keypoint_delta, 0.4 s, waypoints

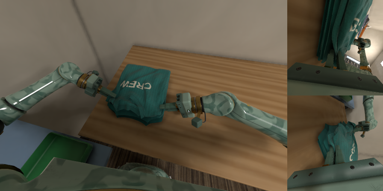R 88 393 213, -85 50 18, -47 -87 16, 7. L -150 391 276, 83 50 -24, 50 -86 -9, 10. Base. Head 9 54. Camera 448, 0 81 58, 100 0 0

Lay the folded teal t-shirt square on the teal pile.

R506499498497497501501504500 L499500499498505501502497501 B500500500
